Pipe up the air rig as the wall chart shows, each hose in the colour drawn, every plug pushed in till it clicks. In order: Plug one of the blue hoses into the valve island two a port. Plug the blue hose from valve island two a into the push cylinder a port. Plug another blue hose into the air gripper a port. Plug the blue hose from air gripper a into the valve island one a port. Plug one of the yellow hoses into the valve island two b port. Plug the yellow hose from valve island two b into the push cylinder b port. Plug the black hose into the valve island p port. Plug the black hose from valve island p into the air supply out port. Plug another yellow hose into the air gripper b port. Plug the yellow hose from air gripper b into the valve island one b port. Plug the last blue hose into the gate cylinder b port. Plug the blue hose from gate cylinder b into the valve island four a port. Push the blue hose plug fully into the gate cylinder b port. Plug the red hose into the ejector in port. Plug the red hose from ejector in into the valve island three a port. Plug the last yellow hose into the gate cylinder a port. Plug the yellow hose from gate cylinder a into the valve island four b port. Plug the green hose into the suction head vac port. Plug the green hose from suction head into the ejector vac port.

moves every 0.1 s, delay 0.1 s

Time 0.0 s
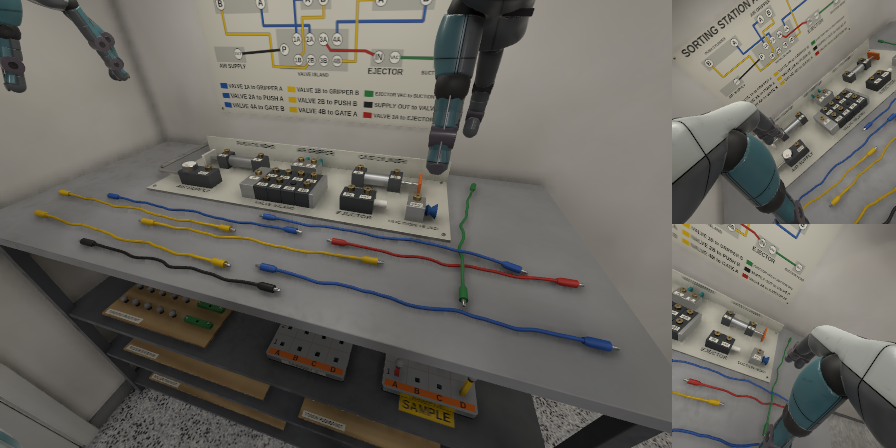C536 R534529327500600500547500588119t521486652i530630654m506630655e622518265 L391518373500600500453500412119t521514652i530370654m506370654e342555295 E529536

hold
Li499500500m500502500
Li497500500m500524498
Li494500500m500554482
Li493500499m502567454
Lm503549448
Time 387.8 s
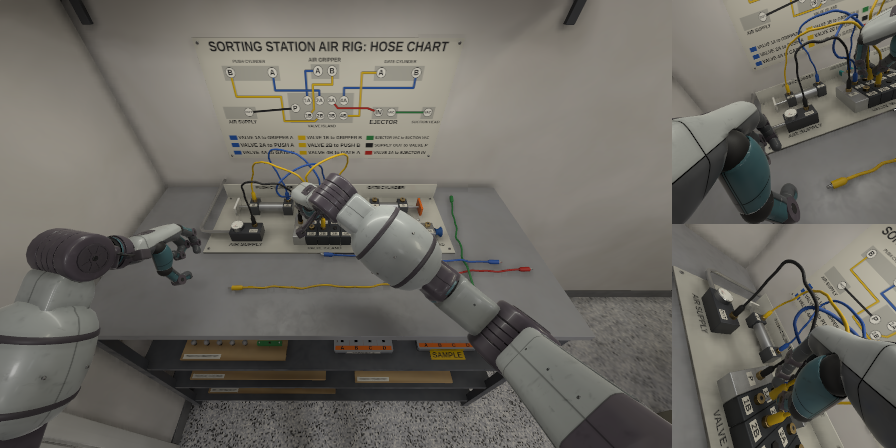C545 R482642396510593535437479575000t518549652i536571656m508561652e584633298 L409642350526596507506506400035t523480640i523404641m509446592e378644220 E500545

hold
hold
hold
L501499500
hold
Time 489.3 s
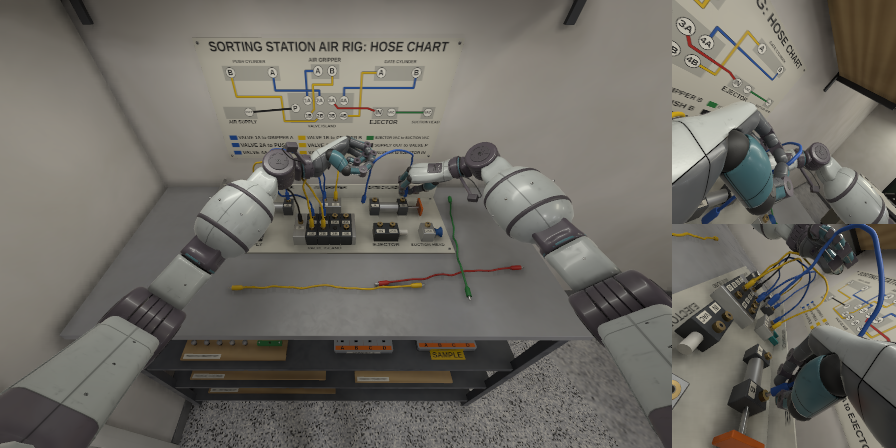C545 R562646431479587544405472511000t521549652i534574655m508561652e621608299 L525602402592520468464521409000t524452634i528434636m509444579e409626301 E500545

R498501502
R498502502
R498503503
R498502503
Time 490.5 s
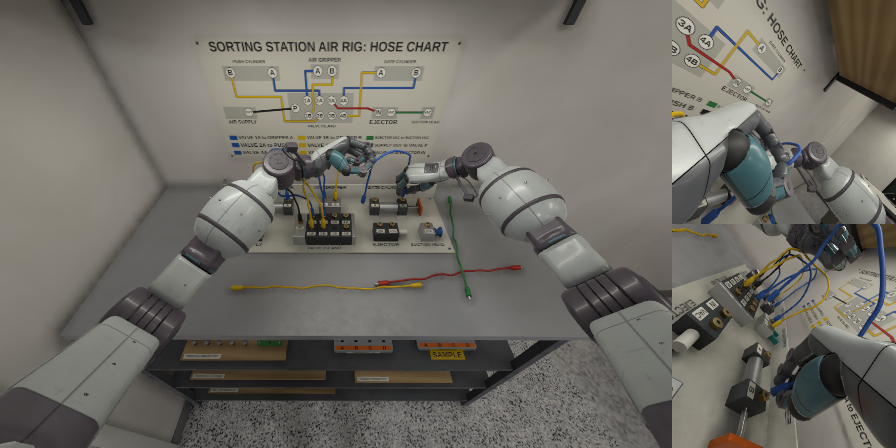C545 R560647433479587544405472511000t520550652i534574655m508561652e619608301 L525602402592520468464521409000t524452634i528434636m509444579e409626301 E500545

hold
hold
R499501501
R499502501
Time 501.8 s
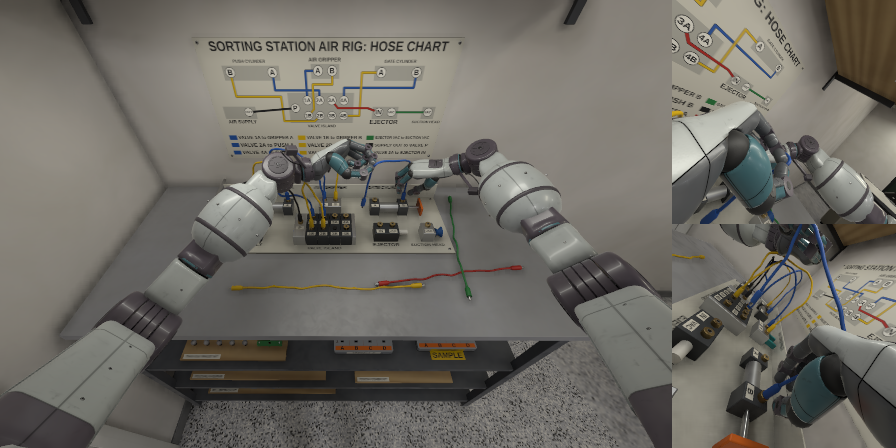C545 R562647434470590531408464514024t521536653i535581655m510580654e614605307 L525602399592521468464521409000t524452634i528434636m509444579e408628299 E500545

Rt500499500i499500500 L499504491
Rt500502500 L499505491
R501499500m500499500 L499505490
R501487498498499502500m500498500 L498504490t504477485
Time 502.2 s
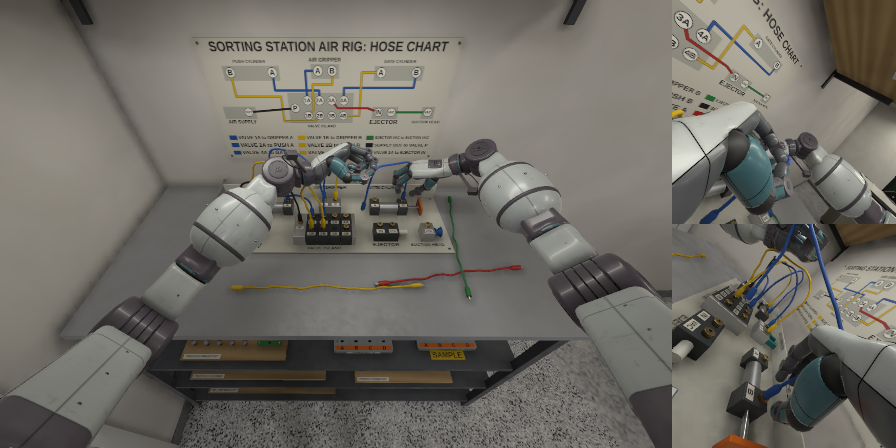C545 R561647434471590532407465513033t521533653i534583655m509589655e614606306 L526604395592521468464521409000t524452634i528434636m509444579e406629297 E500545

R499474494497498502500m500497500 L498503489
R495465483497497502500m500497500 L498503489
R491466469498496502500m500497500e523496484 L499504489
R491482455498496501500m500497500e530505472 L500507489
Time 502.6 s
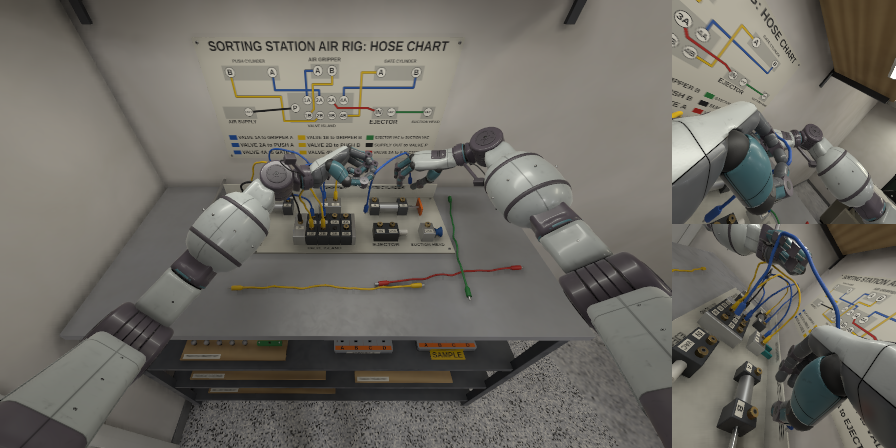C545 R560636429469590531407464511030t521533653i534582655m509585654e617604305 L525604392592521468464521409000t524452634i528434636m509444579e404630295 E500545

R494489450e534508465 L501505490
R497492448e534507460 L501503492
R499495448500498501500e532505459 L500504492
R501496455504495499500e526503466 L500503492
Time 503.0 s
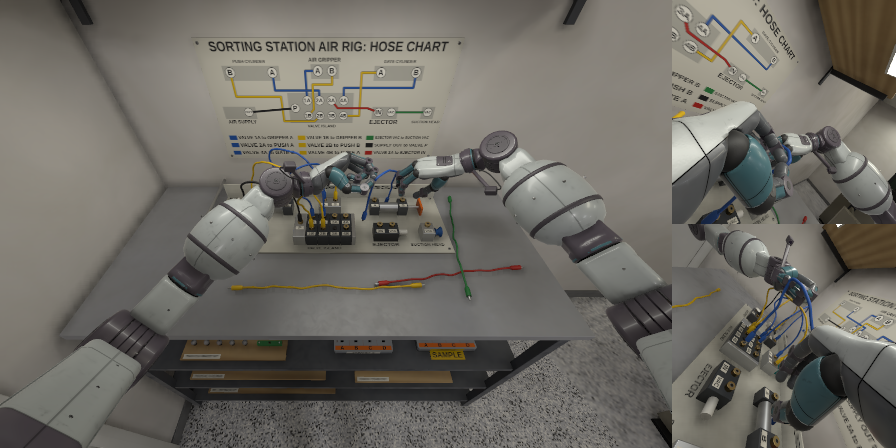C545 R557631409469590529407465509029t521533653i534582655m509583654e631606292 L525606388592521468464521409000t524452634i528434636m509444579e402632292 E500545

R502498464508491497500e519501474 L499504492
R502500472511488496500e515500479 L500503493
R502499476513488495500 L500502494
R503499476513488495500 L500504493
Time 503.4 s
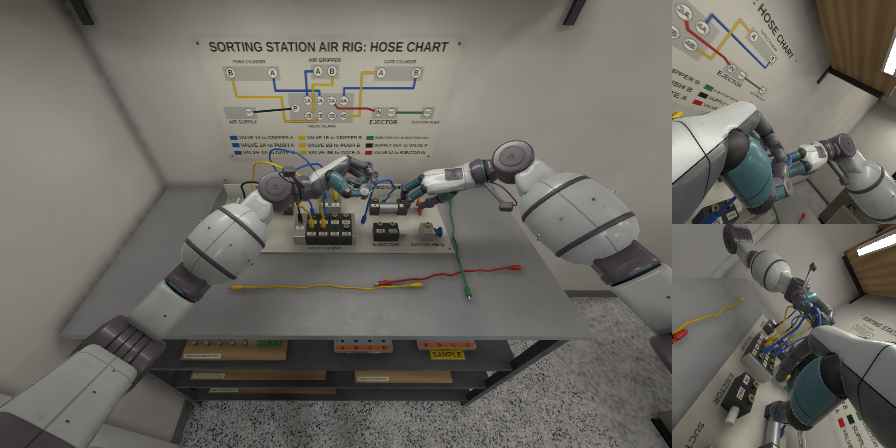C545 R559629395469587537405469493029t521533653i534582655m509583654e640606280 L525607385592521468464521409000t524452634i528434636m509444579e401633290 E500545

R503498475513488494500 L500504493
R502497476513488494500 L500502493
R500499477512488494500 L500501494
R496499479512488495500 L500502495
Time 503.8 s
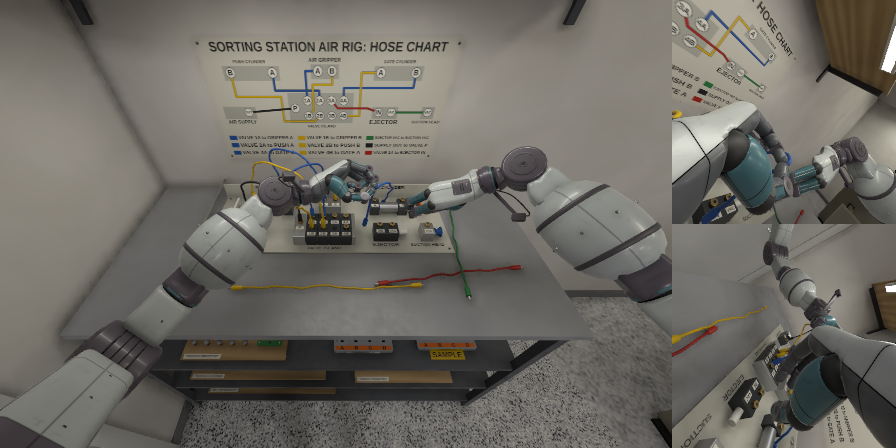C545 R560628386469582549406481472029t521533653i534582655m509583654e646605272 L525608382592520468464521409000t524452634i528434636m509444579e400634288 E500545

R491498481511489496500 L500503495
R480496483507493497500 L500503495
R471494485 L500502495
R469494489 L499501496
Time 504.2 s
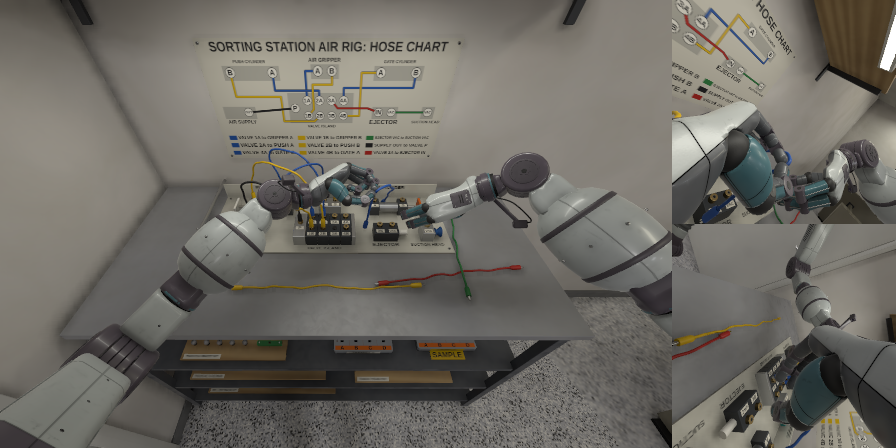C545 R554627378467576556409491459029t521533653i534582655m509583654e648605267 L525609380592520468464521409000t524452634i528434636m509444579e399634286 E500545

R474496494 L499501497
R485498497 L500501498
R495499499
hold
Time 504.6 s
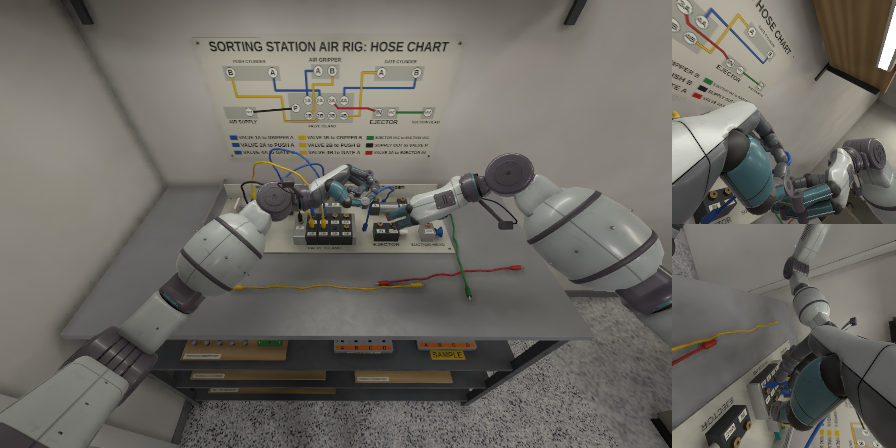C545 R545625376468577555409491459029t521533653i534582655m509583654e646606269 L525609378592520468464521409000t524452634i528434636m509444579e399635285 E500545

hold
hold
hold
hold
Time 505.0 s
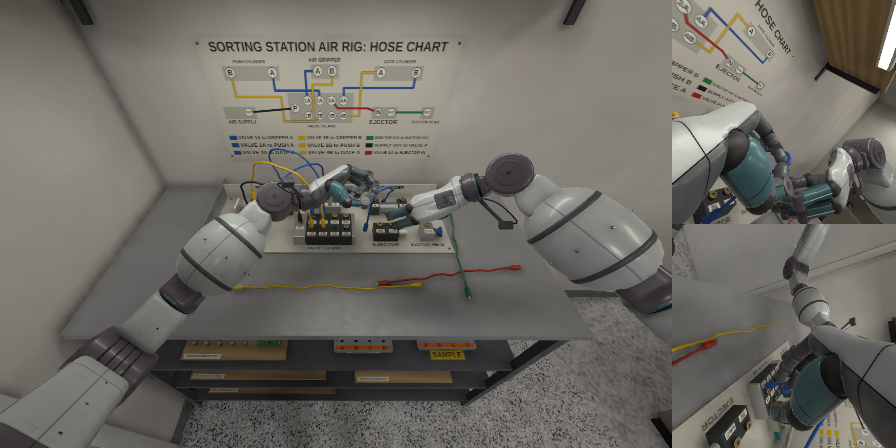C545 R545625376467577555409491459029t521533653i534582655m509583654e646606269 L525609378592520468464521409000t524452634i528434636m509444579e398635285 E500545

hold
hold
hold
hold
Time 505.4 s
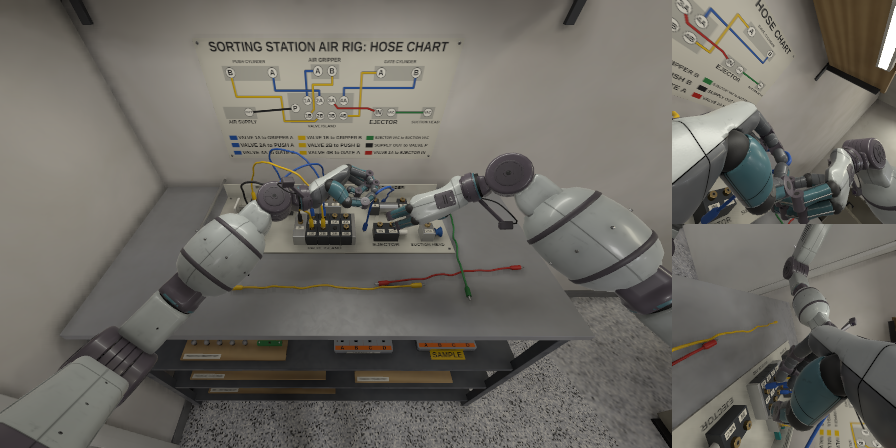C545 R545625376467577555409491459029t521533653i534582655m509583654e646606269 L525609378592520468464521409000t524452634i528434636m509444579e398635285 E500545

hold
hold
hold
hold
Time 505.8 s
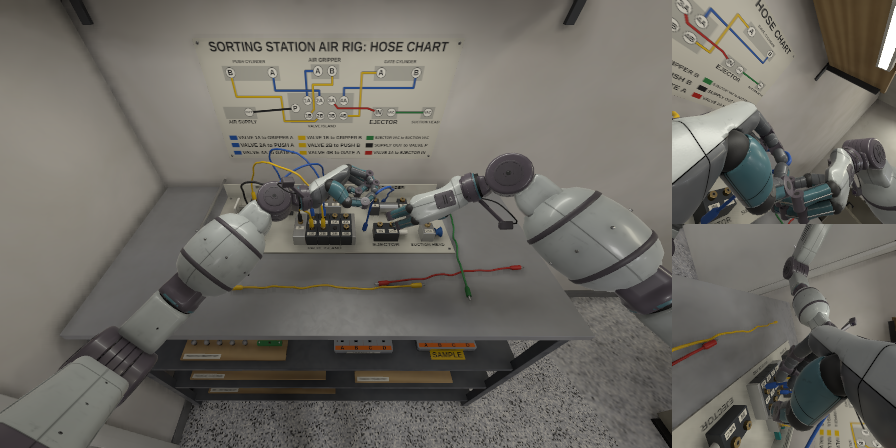C545 R545625376467577555409491459029t521533653i534582655m509583654e646607269 L525609378592520468464521409000t524452634i528434636m509444579e399635285 E500545

hold
hold
hold
R489505498502500501500t500497500i500503500m500503500e499503499
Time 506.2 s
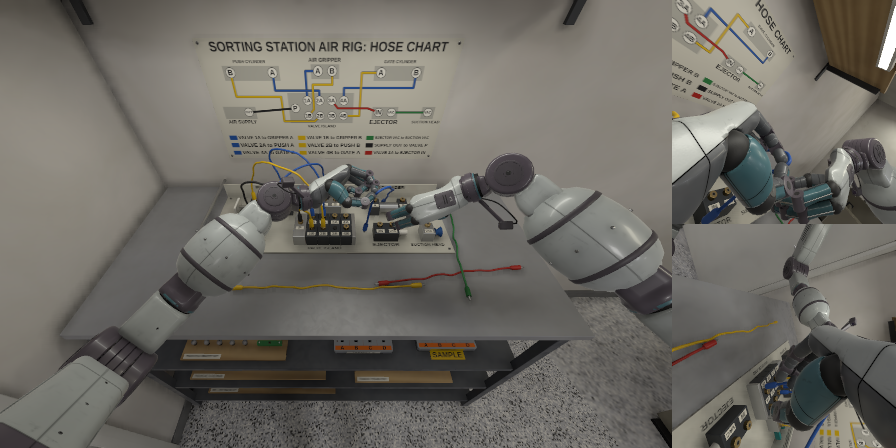C545 R545625376467577555409491459029t521533653i534582655m509583654e646606269 L525609378592520468464521409000t524452634i528434636m509444579e398635285 E500545

R477511496504500503500e495509497
R468516494506500504500
R466516495508500504500
R467520502507500503500
